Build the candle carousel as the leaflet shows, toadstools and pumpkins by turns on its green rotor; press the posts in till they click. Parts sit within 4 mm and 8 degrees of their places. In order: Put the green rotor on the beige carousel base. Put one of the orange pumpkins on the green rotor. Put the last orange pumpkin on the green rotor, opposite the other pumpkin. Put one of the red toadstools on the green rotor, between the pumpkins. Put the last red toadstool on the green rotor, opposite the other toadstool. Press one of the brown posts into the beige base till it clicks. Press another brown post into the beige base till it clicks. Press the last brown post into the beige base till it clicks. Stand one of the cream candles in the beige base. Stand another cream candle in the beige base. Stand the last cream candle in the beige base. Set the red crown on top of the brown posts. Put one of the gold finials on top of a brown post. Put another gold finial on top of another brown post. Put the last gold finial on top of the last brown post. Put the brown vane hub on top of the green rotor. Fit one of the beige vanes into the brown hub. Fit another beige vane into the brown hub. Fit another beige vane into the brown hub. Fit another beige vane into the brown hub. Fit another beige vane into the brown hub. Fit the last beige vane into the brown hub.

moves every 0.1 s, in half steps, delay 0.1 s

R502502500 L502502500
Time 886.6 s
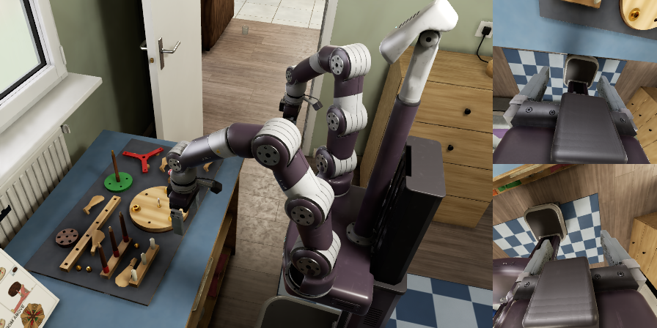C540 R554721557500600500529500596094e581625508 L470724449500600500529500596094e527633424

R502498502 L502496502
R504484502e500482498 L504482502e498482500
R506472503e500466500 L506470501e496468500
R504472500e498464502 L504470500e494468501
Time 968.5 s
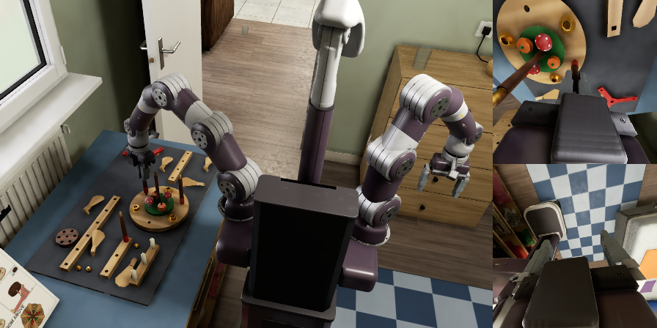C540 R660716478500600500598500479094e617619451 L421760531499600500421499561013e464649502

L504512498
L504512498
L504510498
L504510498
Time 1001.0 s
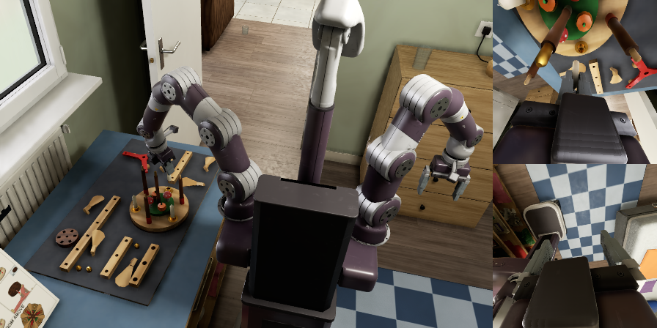C540 R660717477500600500598500479094e617619451 L444757537519597517430501572012e472642499

L496546502
L500524500
hold
hold
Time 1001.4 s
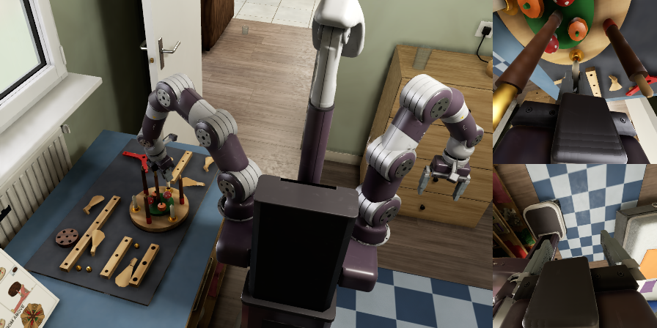C540 R660717477500600500598500479094e618619451 L442765537518597518430500572012e467649502

hold
L504504498
L502508498
L502510498
L502510498
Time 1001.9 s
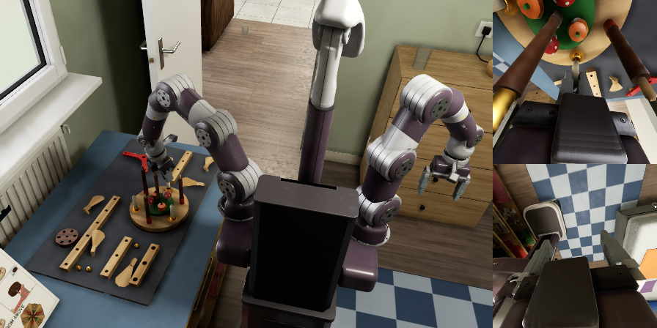C540 R660717477500600500598500479094e617619451 L442766537518597518430500572012e467650503

L502510500502500500500
L504510500
L504510498
L504510498
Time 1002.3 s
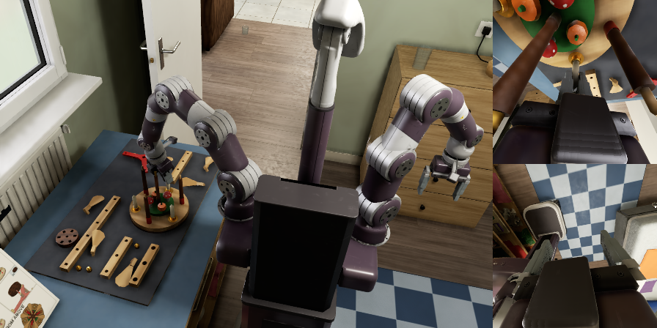C540 R660717477500600500598500479094e617619451 L442768537518597518430500572012e466652503

L504512498
L504512498
L504510498
hold
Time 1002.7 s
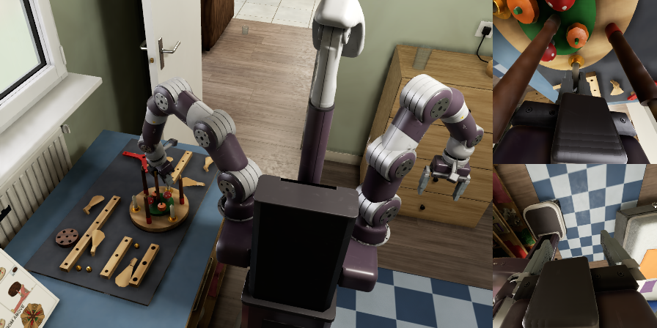C540 R660717477500600500598500479094e617619451 L442771537518597518430500572012e465653504

R504504496 L504500496
L504500498
hold
hold
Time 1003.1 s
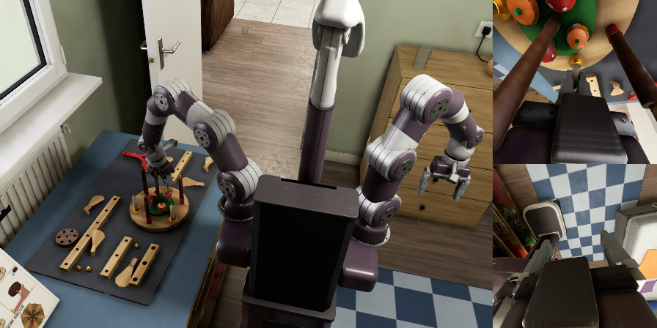C540 R660717476500600500598500479094e618619451 L442771537518597518430500571012e465653504

hold
hold
L502500500500500500520
hold
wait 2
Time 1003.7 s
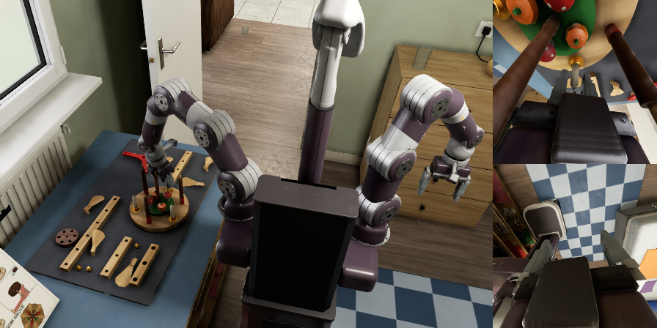C540 R660717476500600500598500479094e618619451 L442771537518597518430500572032e465654504

L504494498
L504478498
L504460500
L502452504500498500500
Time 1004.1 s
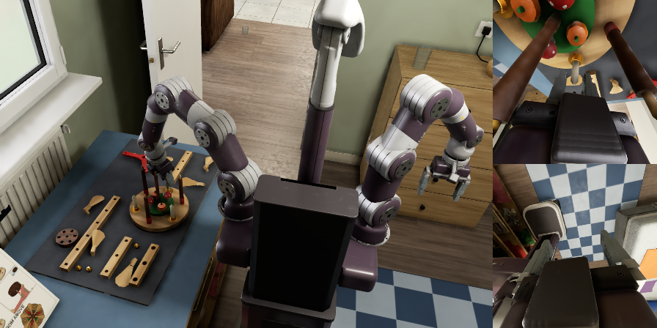C540 R660717476500600500598500479094e618619451 L442768537518597518430500572032e465652503

L493454513500492500500
L478468532500482500500
L464484550502470502500
L452504567502454502500
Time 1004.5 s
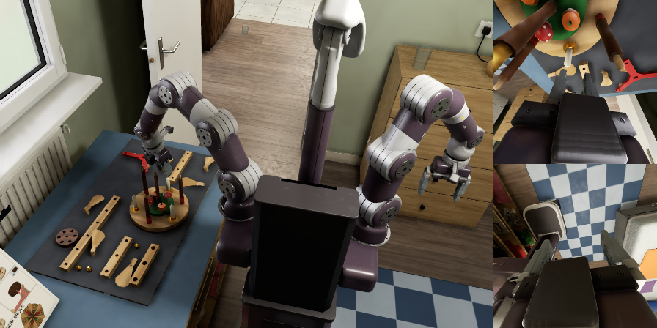C540 R660717476500600500598500479094e618619451 L438759543516597520423499564032e468647502

L445516578504444502500
L443528582508438501500
L443536582510434501500
L445542578512434501500
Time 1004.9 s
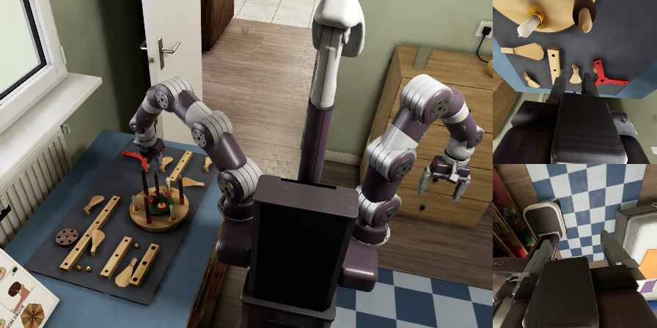C540 R660717476500600500598500479094e618619451 L425763560505596527404498526032e465655509

L448544575514438500500
L453544563514448500500
L463540548510460499500
L477534530508476501500
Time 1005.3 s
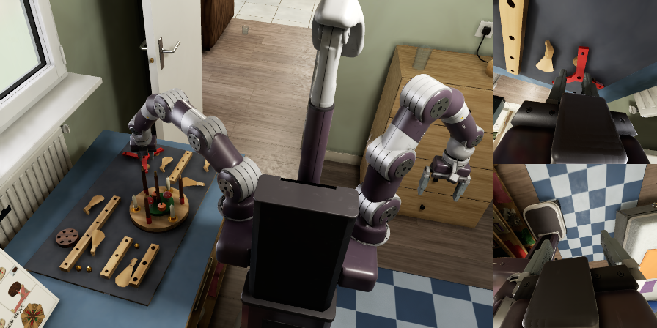C540 R660717476500600500598500479094e618619451 L414773575494594534401499484032e461670517

L489526513506486501500
L498514502
hold
L504500496502500502500
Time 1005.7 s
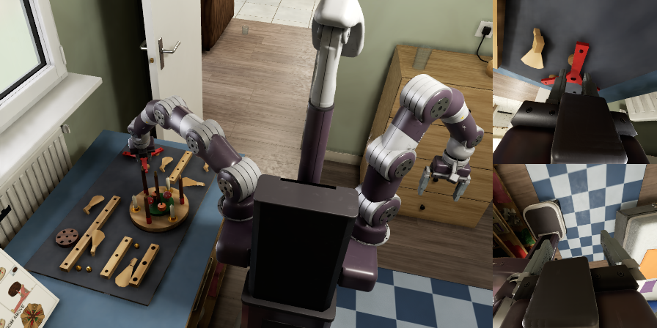C540 R660717476500600500598500479094e618619451 L411777579491593536403500475032e459678519

hold
hold
L504498496
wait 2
L503498494
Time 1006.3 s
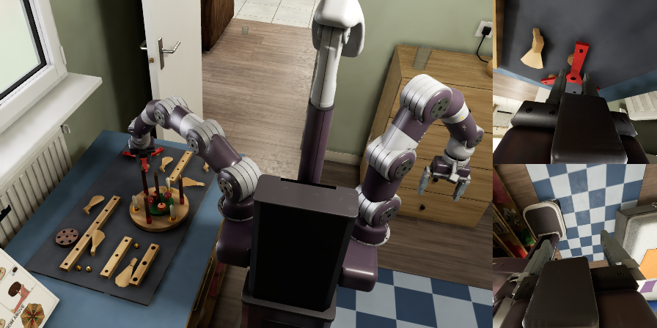C540 R660717476500600500598500479094e618619451 L411777579490593536403499475032e459677519

hold
hold
L504514496
L503528494500500498500
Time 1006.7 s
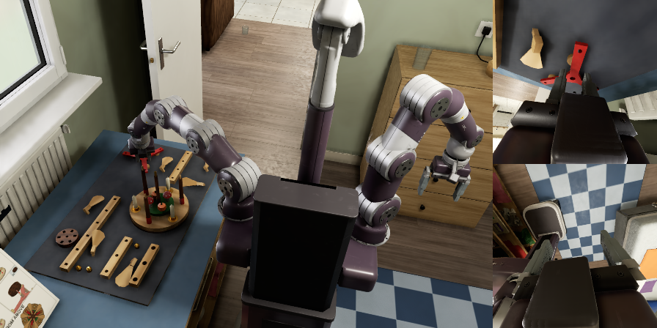C540 R660717476500600500598500479094e618619451 L410778578490593536403499475032e459677519

L503530494
L505522494
L506510497
hold
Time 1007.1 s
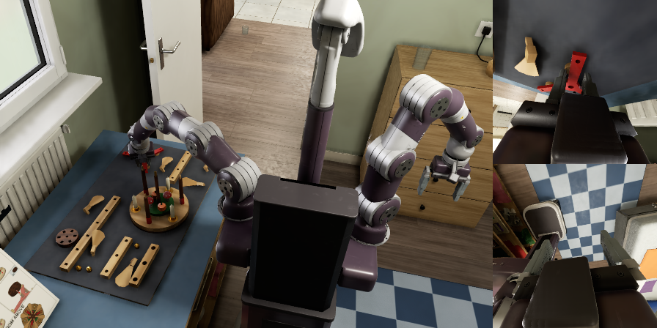C540 R660717476500600500598500479094e618619451 L410784578491593536403500475032e458682519

hold
hold
L507500495500500500468
hold
hold
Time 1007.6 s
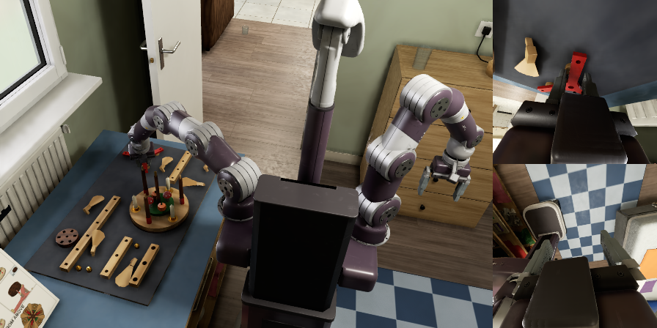C540 R660717476500600500598500479094e618619451 L410784578491593536403500475027e458683519

L504498496
L504494496
L505478492
L506460483500502500500
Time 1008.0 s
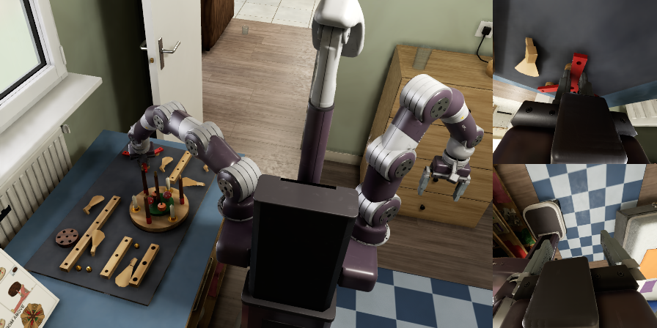C540 R660717476500600500598500479094e618619451 L410783578491593536403500475018e458682519

L506440464500508500500
L508426445500514500500
L508414430500520500500
L509408420498524500500
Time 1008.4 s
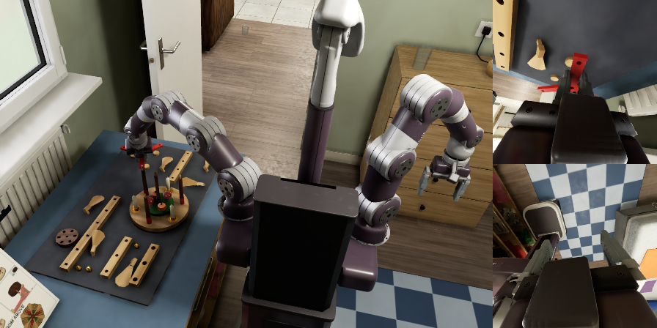C540 R660717476500600500598500479094e618619451 L411769569493593536402499482018e459669514

L509404416498526498500
L511404417498528498500
L516410411498530498500
L522418406498528498500
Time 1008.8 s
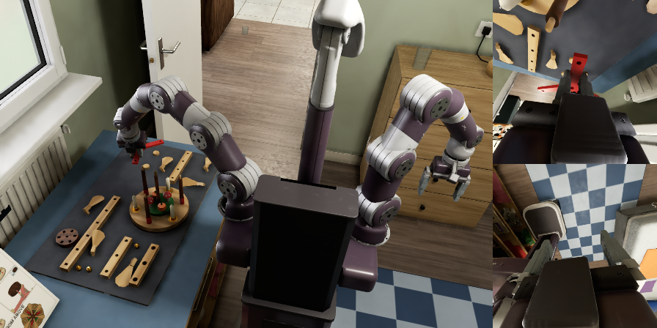C540 R660717476500600500598500479094e618619451 L412749551500593537400499502018e462651501

L535430399500526498500
L546446392500526498500
L552462389500522498500
L558478392500518498500
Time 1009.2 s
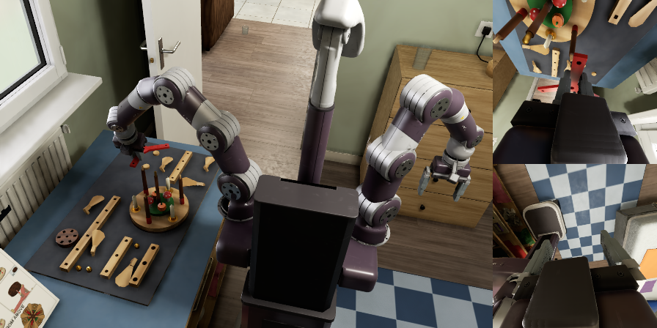C540 R660717476500600500598500479094e618619451 L420735529507593537402499520018e469637486

L555490403
L549498419498504498500
L539506440
L526510461
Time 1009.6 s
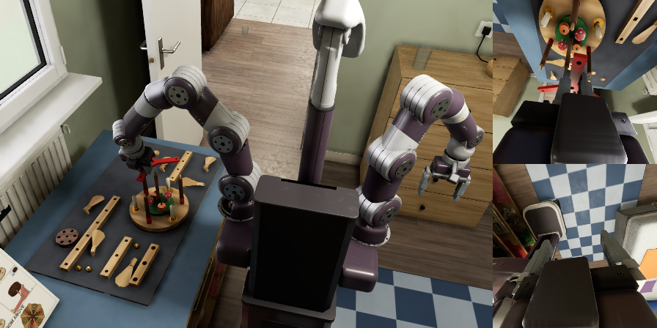C540 R660717476500600500598500479094e618619451 L431733510509593537403499526018e478630475

L514506479
L507502493
hold
hold
hold
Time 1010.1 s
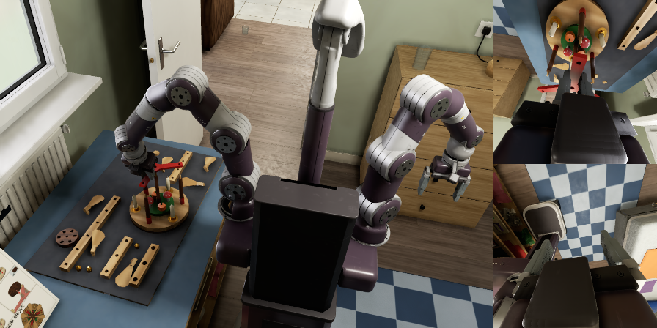C540 R660717476500600500598500479094e617619451 L433734506510593536404500526018e480629473

hold
L506502501
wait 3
L504502498
L504506498498500500500
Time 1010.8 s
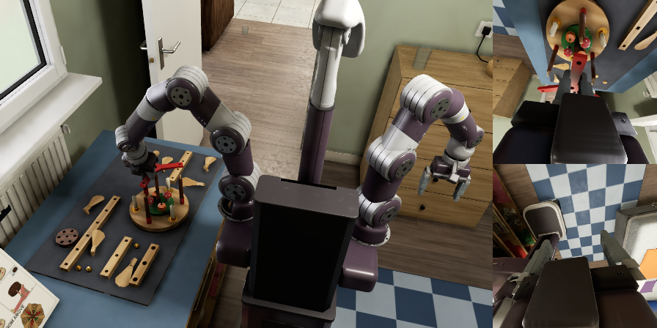C540 R660717476500600500598500479094e618619451 L433734506510593536404500526018e480629473

L502510498
L502512498
L504512498
L504510500
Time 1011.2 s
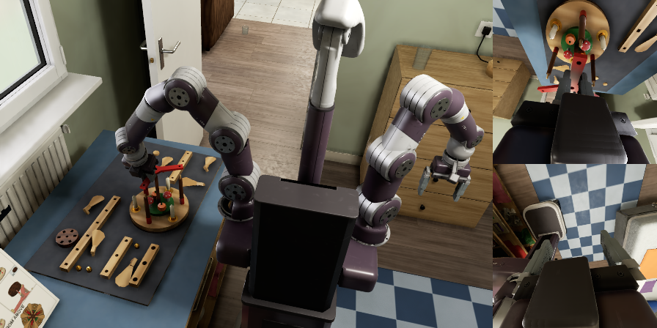C540 R660717476500600500598500479094e618619451 L433737506510593535404501526018e478630473

L504510500
L504512498
L504512498
L502510498
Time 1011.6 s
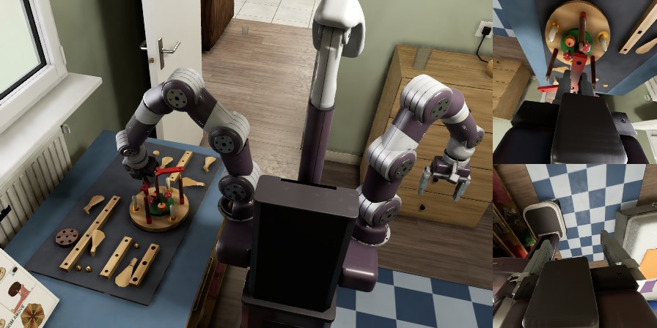C540 R660717476500600500598500479094e618619451 L433739506510593535404500526018e477631474

L502510500
L504512500
L504512500
L504510498
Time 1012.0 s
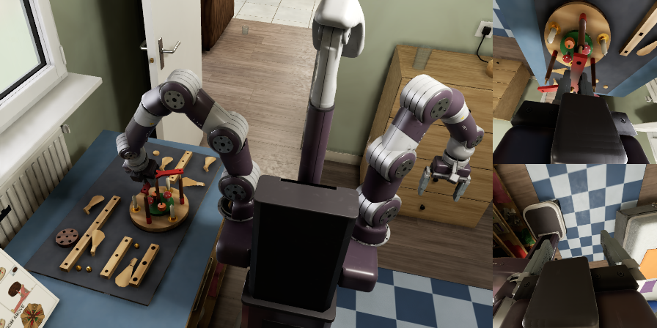C540 R660717476500600500598500479094e618619451 L433742506510593535404501527018e475632474

L504510498
L504512500
L502512500
L502512498
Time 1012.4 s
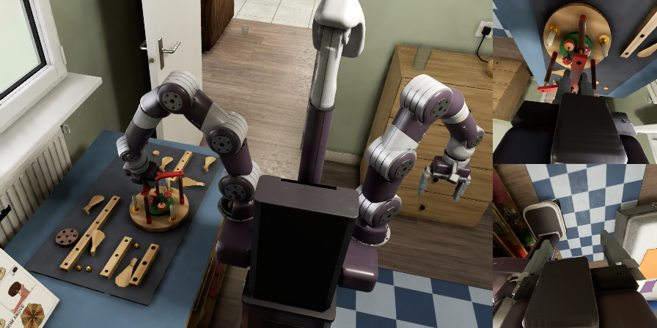C540 R660717476500600500598500479094e618619451 L433744506510593535404501527018e474633474

L504510498
L504510500
L504512500
L504512500
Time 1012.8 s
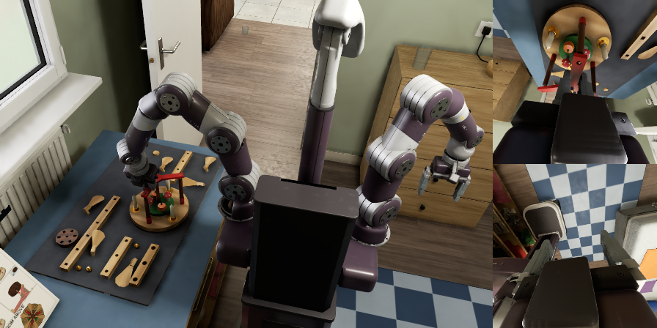C540 R660717476500600500598500479094e618619451 L433746506510593535404500526018e472634475

L504512498
L504512498
L504510500
hold
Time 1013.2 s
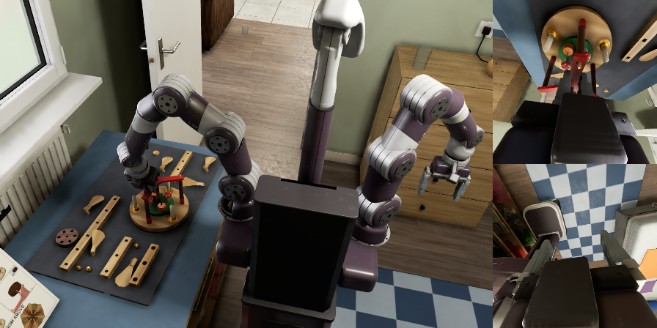C540 R660717476500600500598500479094e618619451 L433749506510593535404500526018e471636475

R504504498 L504502498
hold
hold
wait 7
L504502498500500500510
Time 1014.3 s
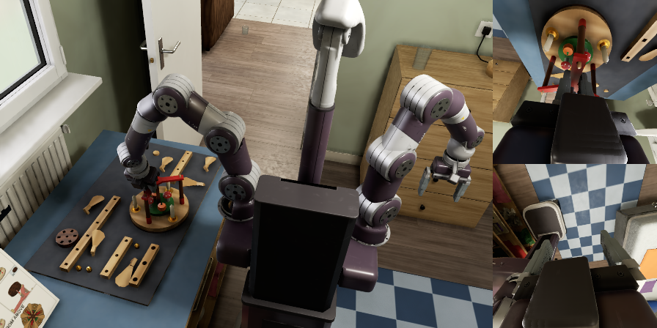C540 R660717476500600500598500479094e618619451 L433749506510593535404500526018e471636475

hold
hold
hold
L504492500
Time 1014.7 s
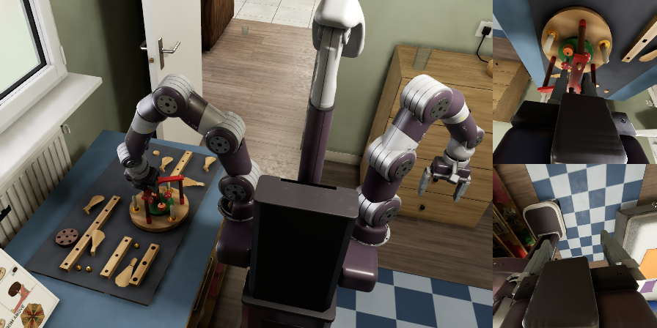C540 R660717476500600500598500479094e618619451 L433749505510593535404501526028e470636475

L502476498
L495464491500504502500
L483464474498510504500
L467472456495516508500
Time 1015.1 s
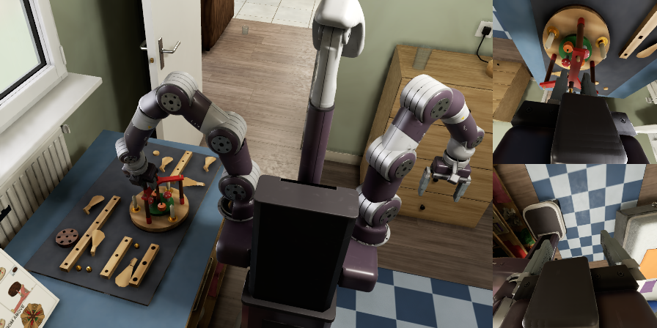C540 R660717476500600500598500479094e618619451 L432743504510593535404500529028e473634474

L453492436493524511500
R502502500 L440512423488532515500
L435534416486538517500
L435550414484542516500
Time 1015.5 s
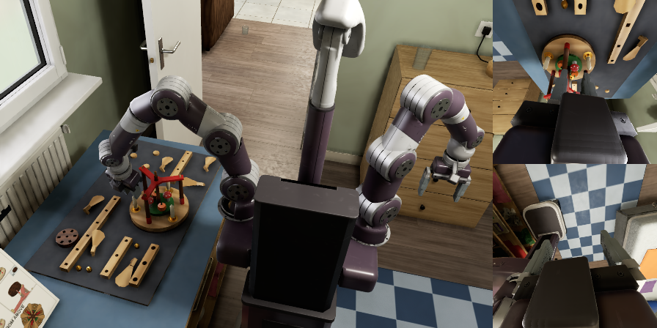C540 R660717476500600500598500479094e618619451 L420743490508596527412494548028e470634470

L437560417484546516500
L438566419482546516500
L440570419482546514500
L442572419483544512500
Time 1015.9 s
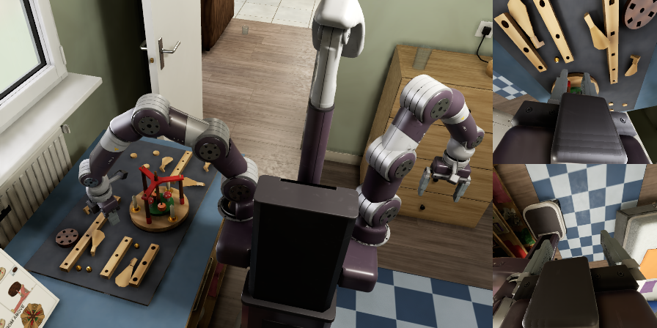C540 R660717476500600500598500479094e618619451 L406756471504599513434493575028e458644465

L447574418483542510500
L452572422485536508500
L463566434489526507500
L473556449491516505500
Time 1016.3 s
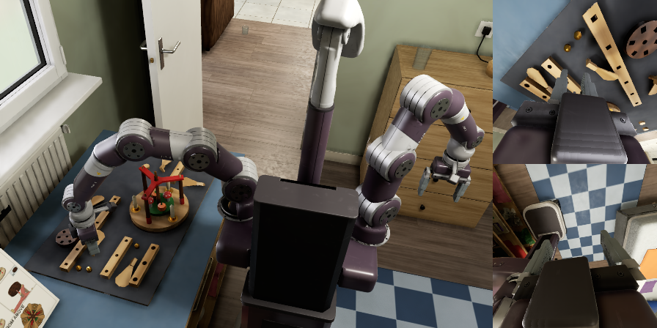C540 R660717476500600501598500479094e618619451 L394771454502600502459499591028e447659458

L484544466
L494530479
L501514492
hold
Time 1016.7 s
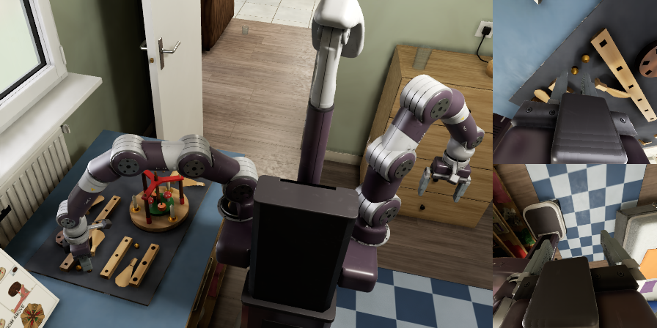C540 R660717476500600500598500479094e618619451 L390779447501600500463501593028e442669454

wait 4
L504500502
hold
hold
L506518501
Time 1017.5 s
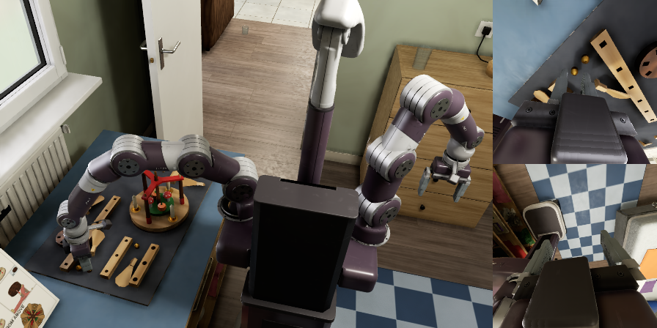C540 R660717476500600500598500479094e618619451 L390779448500600499463501593028e442669455

L508536501
L508536501
L504526500
L504514500
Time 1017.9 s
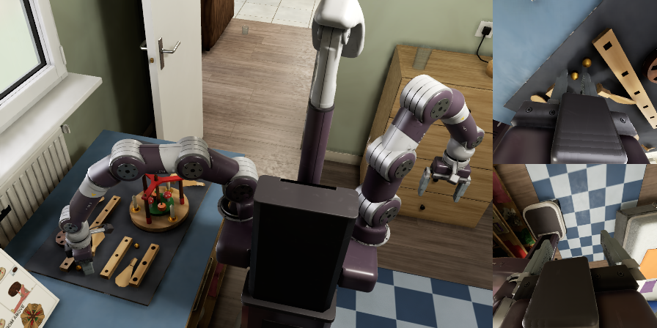C540 R660717476500600500598500479094e618619451 L391785448500600499463501593028e441673454

hold
hold
L504500502502500500471
hold
